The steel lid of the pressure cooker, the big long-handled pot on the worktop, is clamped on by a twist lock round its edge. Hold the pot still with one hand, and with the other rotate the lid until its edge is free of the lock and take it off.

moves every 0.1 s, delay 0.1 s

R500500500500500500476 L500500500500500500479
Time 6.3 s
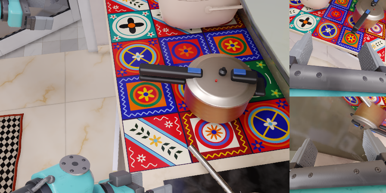C553 R503658307581542540442563551094 L426642432584539537539504408094

R501500505500498500500 L502502500
R502500512499495499500 L504505499499501500500
R503500526497490499500 L509511497499503501500
R504500542496485498500 L514517496498506501500
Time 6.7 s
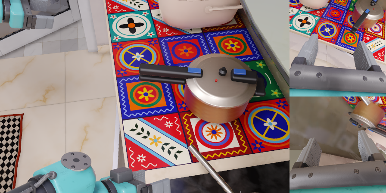C553 R504658311579542544440564547072 L428643432585540536538503407073

R507500554495480497500 L520523495498507501500
R507500561494477497500 L522527495498508501500
R507500563493476496500 L524528493497509501500
R507500565493476495500 L524529493497509500500
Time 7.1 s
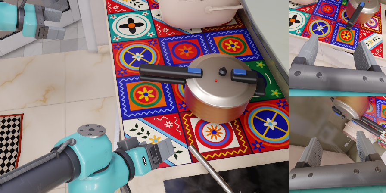C553 R506658335565544562432570522070 L436654430587542525527501404073

R507500564493476494500 L524528493497509499500
R507500564493475494500 L524527495497509499500
R508502564492474493500 L524527494497509499500
R508504563490474492500 L524527493496508498500
